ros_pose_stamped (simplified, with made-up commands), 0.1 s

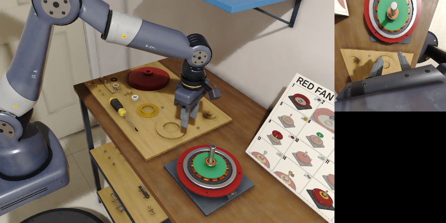R 509 -227 153, 0 0 -100, -94 -35 0, 43. Base. Camera 52 -738 715, 46 63 -62, 82 -57 3
pose: {position: {x: 0.5090, y: -0.2268, z: 0.1533}, orientation: {x: -0.821, y: 0.571, z: 0.001, w: 0.001}}
gripper: {position: 0.0429}
base: {forward: 0.0000, left: 0.0000, turn_left: 0.000}

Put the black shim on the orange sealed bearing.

pose: {position: {x: 0.5091, y: -0.1665, z: 0.1467}, orientation: {x: -0.838, y: 0.546, z: 0.001, w: 0.001}}
base: {forward: 0.0000, left: -0.0002, turn_left: 0.000}
